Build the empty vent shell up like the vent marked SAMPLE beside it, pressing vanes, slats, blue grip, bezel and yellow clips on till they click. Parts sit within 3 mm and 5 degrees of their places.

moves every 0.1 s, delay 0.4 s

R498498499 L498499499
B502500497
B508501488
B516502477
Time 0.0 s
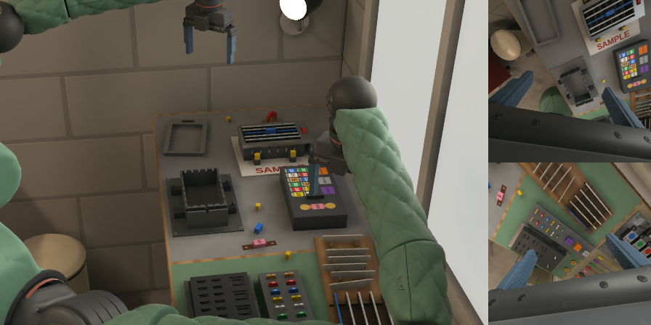C532 R550710546500600500587500451110e560692425 L481701688500600500587500451110e362664646

R501500501 L501500501 B523502467
B528502460
B530502458
B529502460
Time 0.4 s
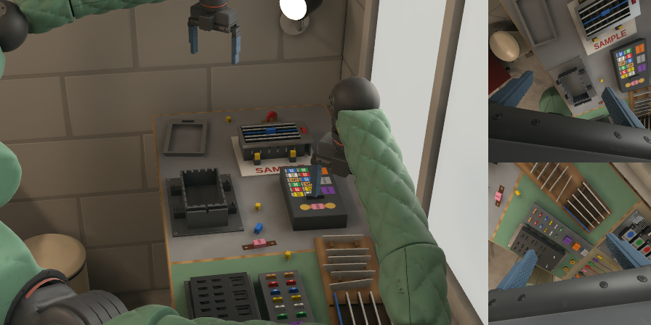C532 R552710543500600500586500449110e560692424 L486700687500600500586500449110e365664648

B525502464
R496497499 B518501474
B510501484
hold
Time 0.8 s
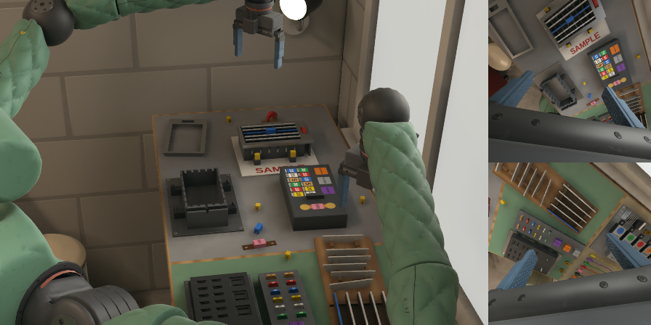C532 R564711533500600500580500440110e557692414 L515701684499600500580500440110e388664657

hold
hold
hold
hold
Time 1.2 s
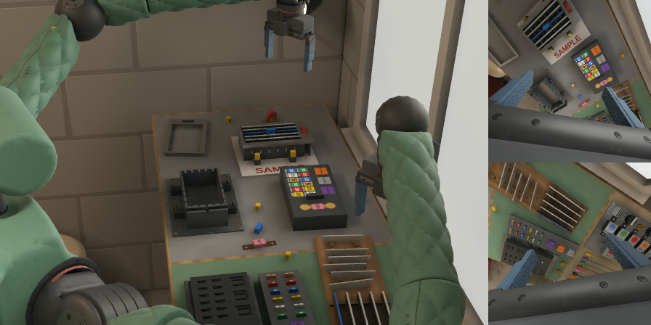C532 R569711527500600500576500435110e554692407 L530701680499600500576500435110e404663663

R498504508500502500460e505498509 L499499500
R496509517500505500460e508495516
R495516530500509500460e510486525
R495522540500512499460
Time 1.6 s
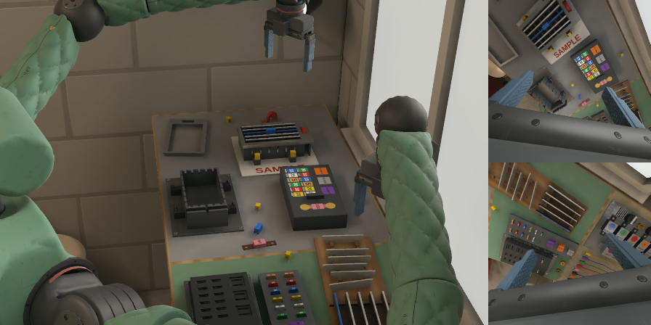C532 R568710526500600500575500434110e554692407 L530701680500600500575500434110e405664663

R495527546500514499460
R495530548501514500460
R495531550501515500468e512477548
R495530550501515500500e510475551
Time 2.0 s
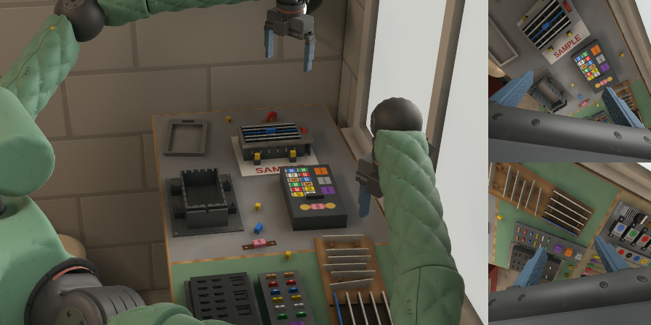C532 R568716536500600500569500428070e557690412 L530700680500600500576500434110e404664663

R494529550501515500500
R494530551501515500500
R495530552500516499500
R495530551500515499500e507487562
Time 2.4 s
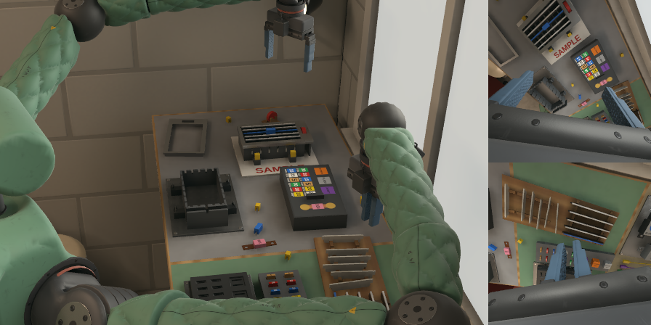C532 R566729556500600499552500415012e561680428 L530701680500600500575500434110e405664663

R495530551501515500500e506492561
R495530551501515500500e506499562
R495529545501514499500e510516555
R495528539501512499500e510521547
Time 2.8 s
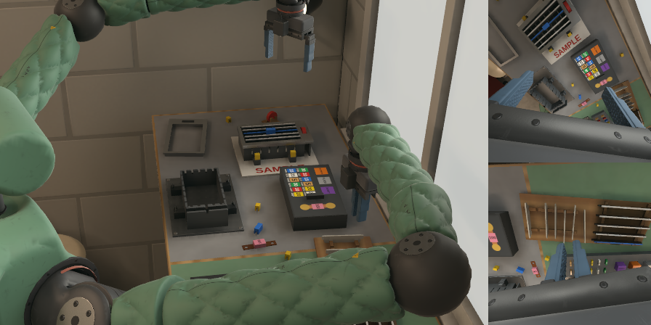C532 R564743578500600499532499405012e564672450 L530701680500600500576500434110e404663663

R497528527501508500500e509523536
R498527516501504500500e510528524
R499524506501502500500e510529513
R499520501e506519510
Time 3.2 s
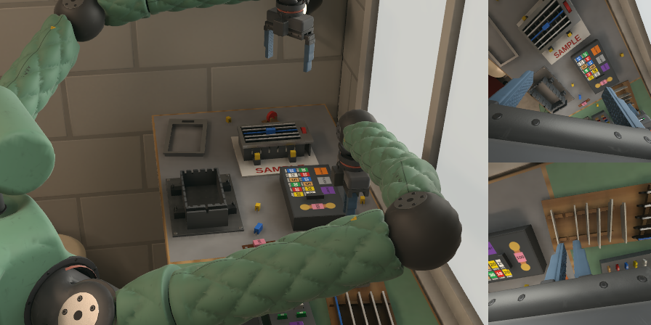C532 R562756598500600499512499401012e567671472 L530701680500600500576500434110e404663663

R499510500
R498503500
hold
hold
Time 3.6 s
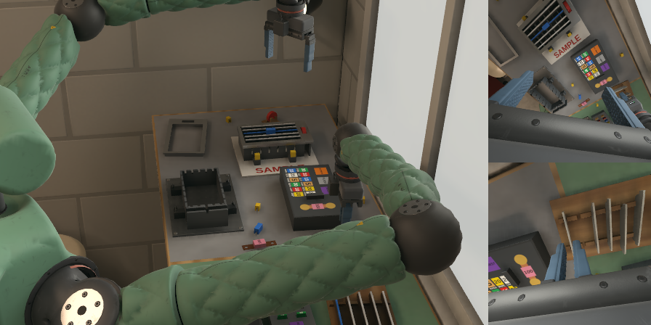C532 R562768604499600500505500400012e570681481 L530700680500600500576500434110e404663663

hold
hold
R498497499
hold
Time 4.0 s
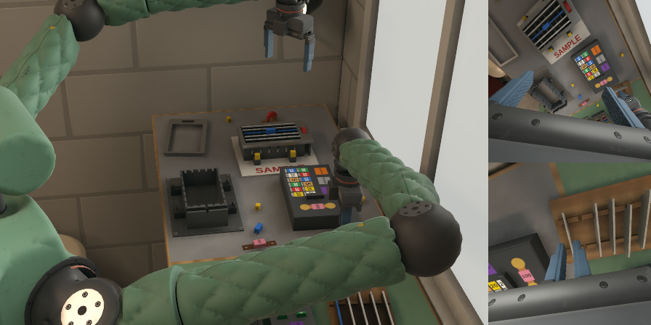C532 R562770604500600500506500400012e571682482 L529700680500600500576500434110e404663663

R498497499
hold
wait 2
R499507500
R498515501500500499500
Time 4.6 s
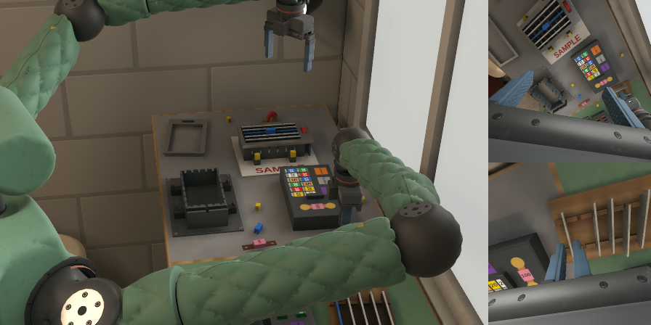C532 R562770604500600500506500400012e571682481 L530700680500600500576500434110e404663663

R498518501
R498513500
R499507499
R499502500500500500488
hold
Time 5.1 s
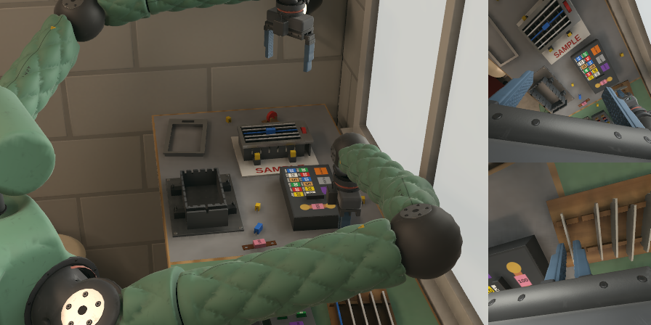C532 R562773604500600500506500400012e571683482 L530700680500600500576500434110e404663663

hold
hold
R499496499
R499486499
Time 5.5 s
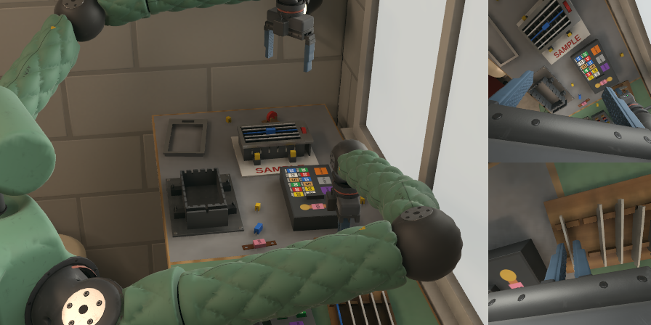C532 R562778604500600500506500400003e572685483 L530700680500600500576500434110e404663663

R498474500e498493503
R497461501e496487503
R494455502e495485505
R482459510e494485514
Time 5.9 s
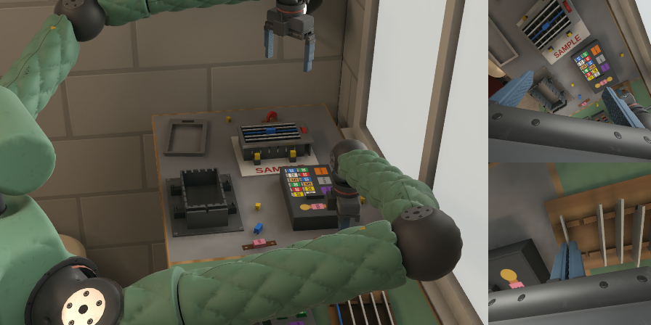C532 R562777604500600500506500400002e572685483 L530701680500600500576500434110e404663663

R468469520500499500500e493486527
R455483528500498500500e492489539
R448493532500498500500e491492546
R444498533500498500500e489494551
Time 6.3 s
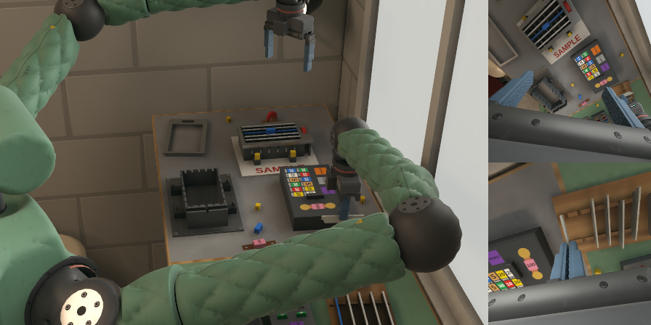C532 R560761605500600500505500400002e570679481 L530700680500600500576500434110e404663663

R444498533500498500500e487494552
R444499533500498500500e486496552
R444499534e484498553
R444499534500498500500e482499553
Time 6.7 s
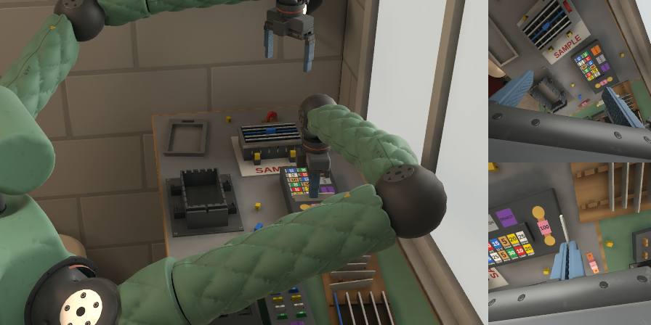C532 R544755615500600500508500400002e566672493 L530701680500600500576500434110e404663663

R444499534501498500500e479499553
R444498534501498500500e477500552
R444498534500498500500e475502553 L498498499
R444498533500498500500e473504553
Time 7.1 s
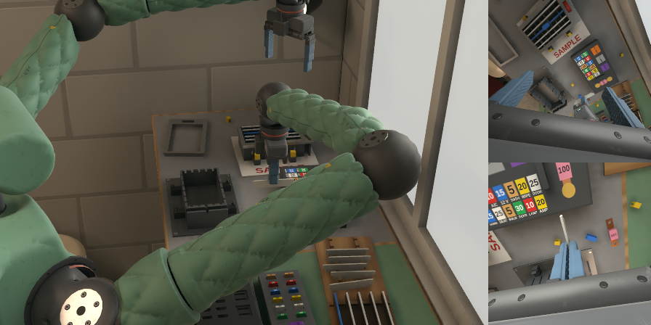C532 R521755629501600499510499400002e559668513 L530700680500600500575500434110e405663663

R446499532501498501500e472505550
R452504528501498501500
R461509523
R476515514500499500500
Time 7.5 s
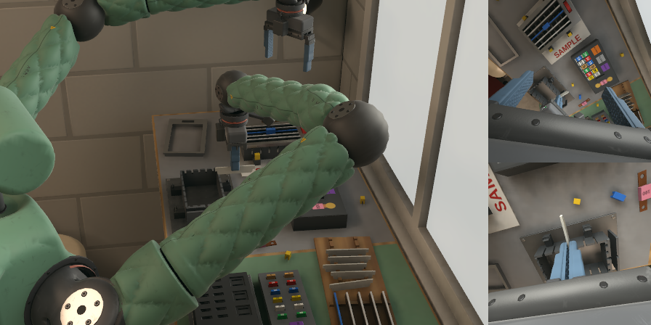C532 R495755646501600499513499401002e549666534 L529700680500600500576500434110e405663663

R489517506
R497511501
hold
R501498498
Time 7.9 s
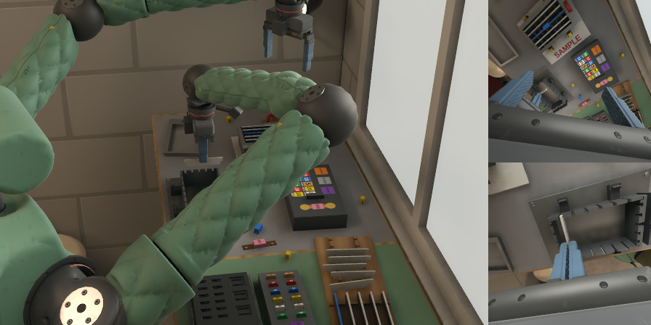C532 R476758657500600500516500401002e538666551 L529700680500600500575500434110e404663663

hold
hold
hold
hold
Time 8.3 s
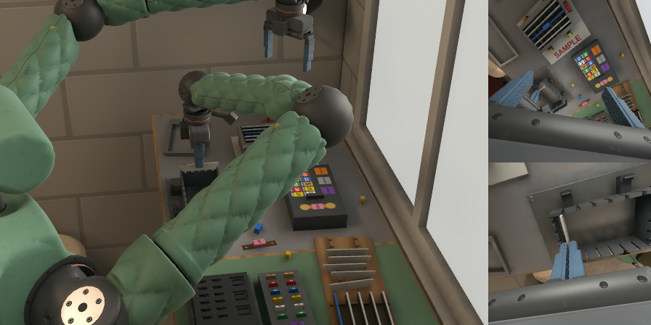C532 R474763658500600500516500401002e537669555 L529700680500600500576500434110e404663663

R501498498
hold
hold
R500499499
hold
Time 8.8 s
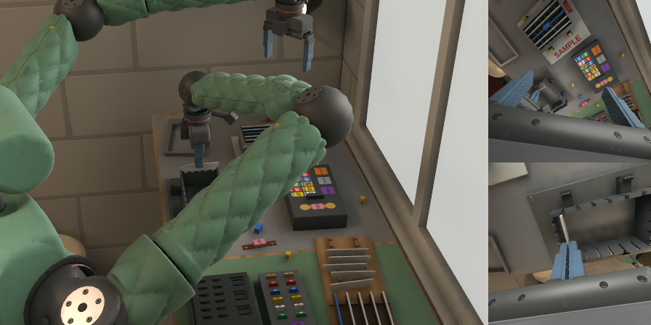C532 R474763658500600500516499401002e537669555 L529700680500600500576500434110e404663663

R500501499
R500506499501500500500
R500510498e500509506
R500510498
R499510499
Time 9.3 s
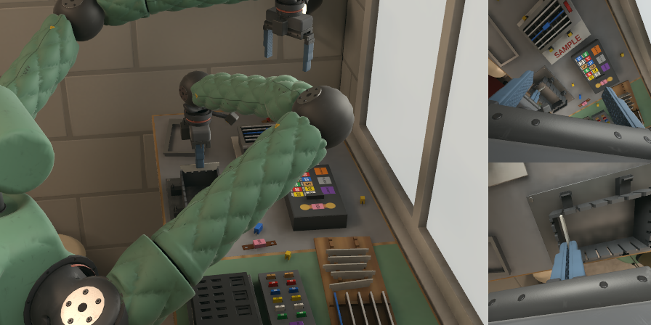C532 R475763658500600500516500401002e537669555 L529700680500600500576500434110e404663663

R499511499
R500513499
R500514499
R500513499
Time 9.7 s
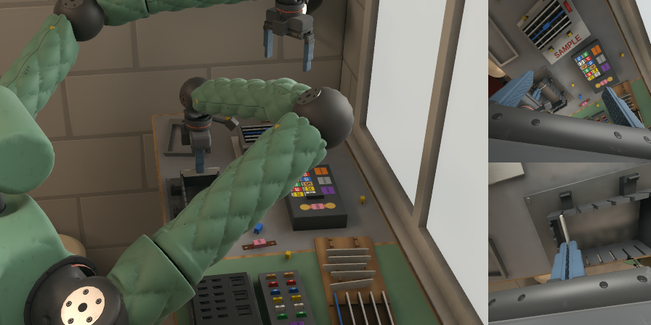C532 R475767658500600500516500401002e537670555 L529700680500600500576500434110e404663663

R500511499
R500509498
R500510498
R500512499
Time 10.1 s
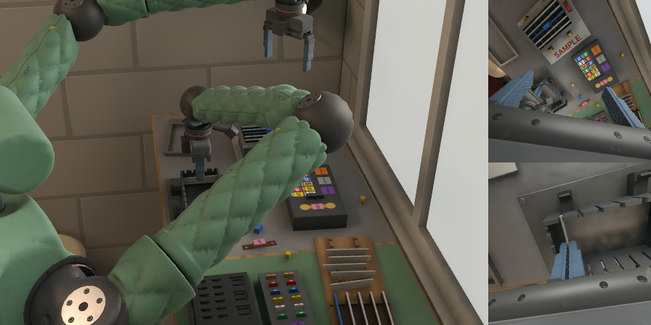C532 R475773658500600500516500401002e537673557 L529700680500600500576500434110e404663663

hold
R500509499
R500504499
R500501499e499503503
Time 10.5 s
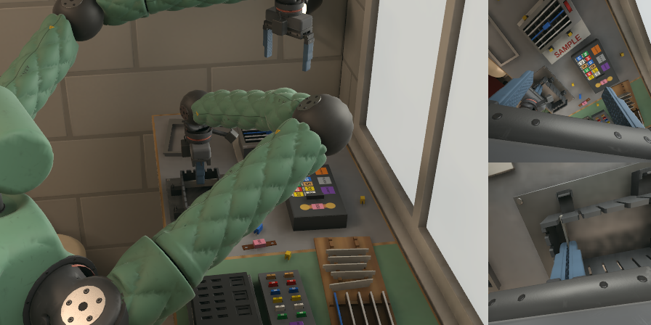C532 R475775658500600501516501401002e538675558 L529700680500600500576500434110e404663663

R500498499e499503503
hold
R500497499
hold
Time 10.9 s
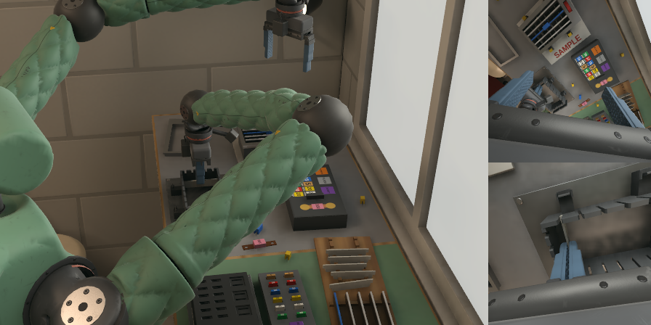C532 R475775658500600500516500401002e538675558 L529701680500600500576500434110e405664663

hold
R500497499500500500510
R500497499500500500507
hold
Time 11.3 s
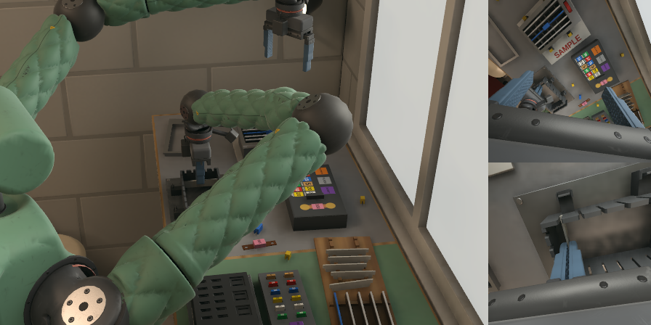C532 R475775658500600500516500401002e537674558 L529700680500600500576500434110e405663663

hold
R500497498
R500488499
R501476498
R506465494
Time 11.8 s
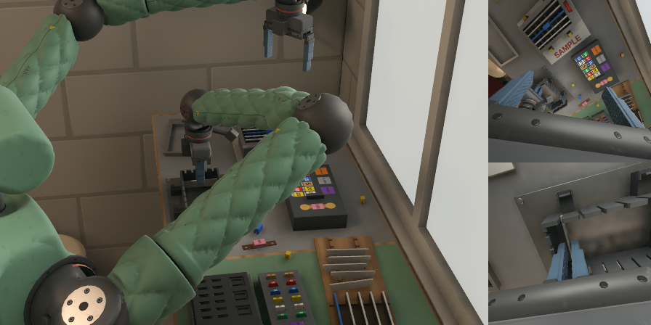C532 R475775658500600500516500401008e537674557 L529700680500600500576500434110e404663663

R514462487500501500504e508488482
R529472476e518491470
R542485467500501500500e527499461
R549496462500502500500e531506457
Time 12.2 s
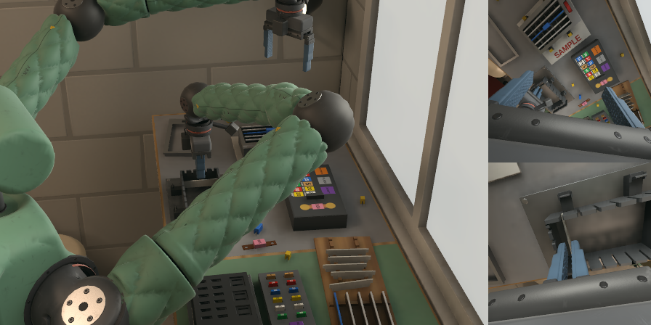C532 R475770658500600500516500401008e537672556 L529700680500600500576500434110e404663663

R552498460500502500500e530507455
R551499460500502500500e528508454
R548499461e525510456
R549499461499502500500e523512456
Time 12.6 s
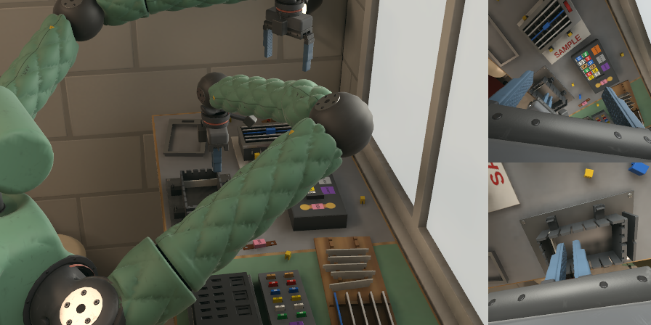C532 R489759647500600500515500401012e544666543 L529700680500600500575500434110e404663663

R550498461e521512455
R549498462500502499500e519513456
R550498462500502499500e517514455
R548499462e514514457
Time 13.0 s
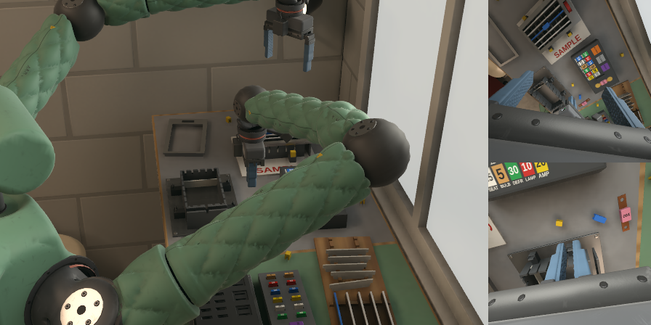C532 R510759631500600501512501401012e556667521 L529700680500600500576500434110e404663663

R548499462499502500500e512514457
R549498462e511516458
R548499463500502499500e509516460
R545502465e507516464
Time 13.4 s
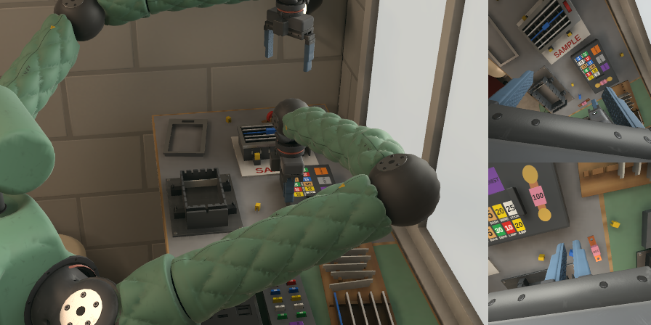C532 R532759615500600501509501400012e564671499 L530700680500600500576500434110e404663663

R539505469500501500500e505516472
R526515480499501500500
R514523489
R504525497
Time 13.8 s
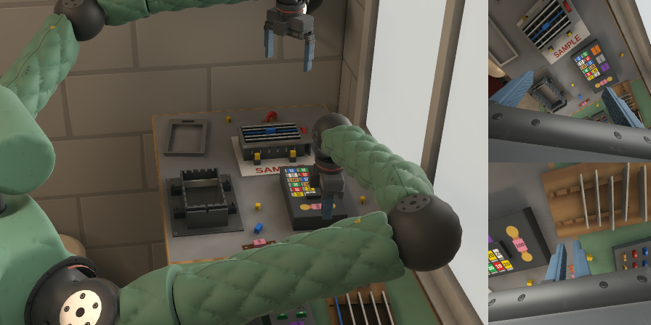C532 R553759599500600501507501400012e569676478 L530700680500600500576500434110e404663663

R500522499
R498511500
hold
hold
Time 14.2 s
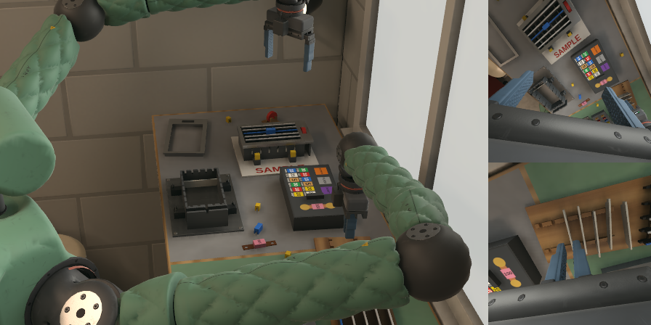C532 R563767591500600500506500400012e570682468 L530700680500600500576500434110e404663663

hold
R499499500
R499499500
R498499500
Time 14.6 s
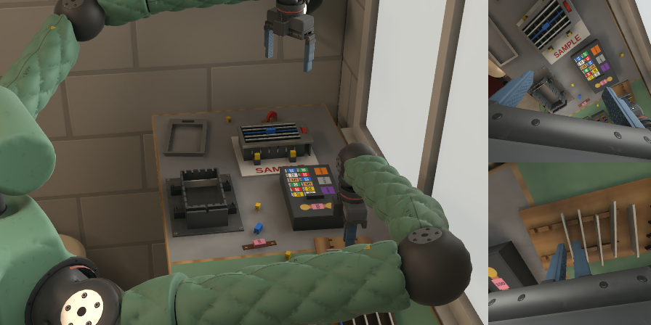C532 R563772591500600500506500400012e571685468 L530700680500600500575500434110e404663663

R497498501
hold
hold
hold
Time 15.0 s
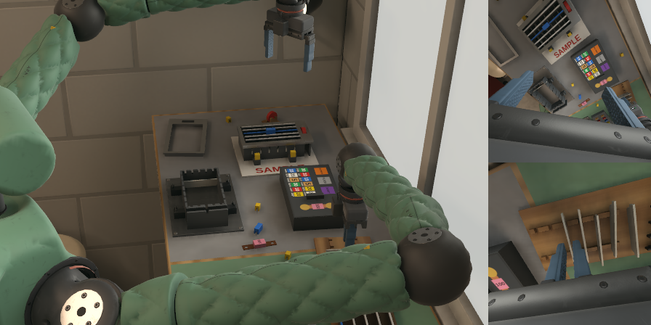C532 R563772591500600500506500400012e571685468 L530700680500600500576500434110e404663663

R499505500e501501509
R498511500
R498512500
R499510499
R499505499
